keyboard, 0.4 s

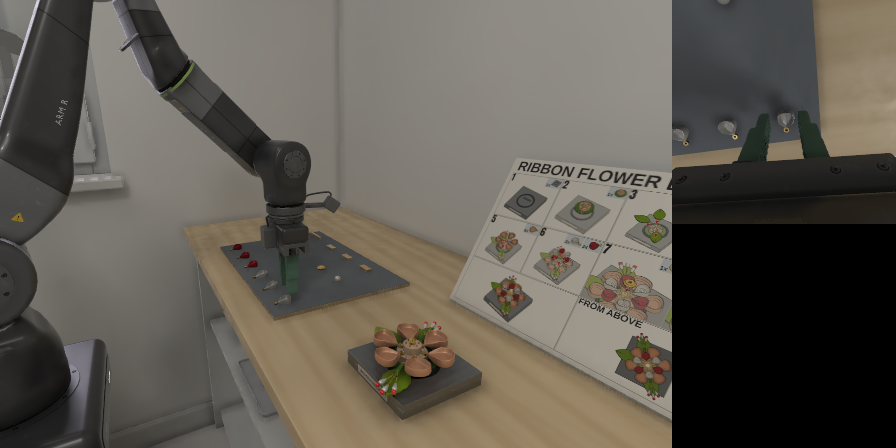R -91 299 675, 0 100 0, 41 0 -91, 30. Base. Camera 346, 0 27 96, 100 1 0

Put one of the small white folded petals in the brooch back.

> f7 s1 e1
